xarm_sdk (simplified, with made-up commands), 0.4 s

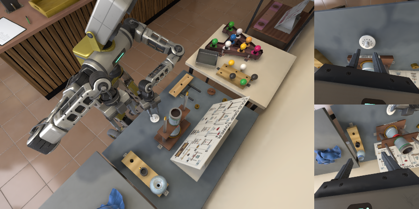R 328 -287 1083, 33 -9 -94, 24 97 0, 84. L 344 -85 795, 29 -18 -94, 52 86 0, 36. Base. Camera 586 -487 1729, -23 43 -87, 90 44 -2
right.set_servo_cartesian([328.4, -287.2, 1083.3, -179.8, 20.1, 166.1])
right.set_gripper_position(645)
left.set_servo_cartesian([344.0, -85.4, 794.6, 180.0, 20.0, 149.0])
left.set_gripper_position(281)
base.move(0.0, 0.0, 0.0)

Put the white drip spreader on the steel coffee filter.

left.set_servo_cartesian([341.8, -85.8, 787.6, 180.1, 19.8, 148.9])
